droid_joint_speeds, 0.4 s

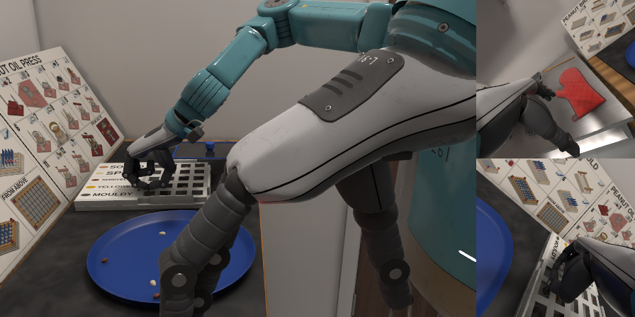R joints 110 65 -124 113 40 -58 89, 527 -357 40, 5 -2 -100, 94 -33 5, 0, tips 18 37 106, 19 54 108, 6 45 65. L joints 77 56 -41 132 66 -106 60, 446 244 237, 0 0 -100, -100 0 0, 96, tips 15 12 123, 21 -106 124, 4 -106 125. Torso joints 281. Base. Camera 517 422 391, -20 -92 -35, -98 21 0

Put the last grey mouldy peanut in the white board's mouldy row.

[-0.05, 0.00, 0.00, -0.02, -0.04, 0.05, 0.01, 1.00, 0.001, -0.011, 0.004, -0.002, 0.013, 0.006, 0.000, 0.000, 0.000, 0.00, 0.00, 0.00, 0.00, 0.00, 0.00, 0.00, 0.00, 0.000, 0.000, 0.000, 0.000, 0.000, 0.000, 0.000, 0.000, 0.000, 0.000, 0.000, 0.000, 0.000]
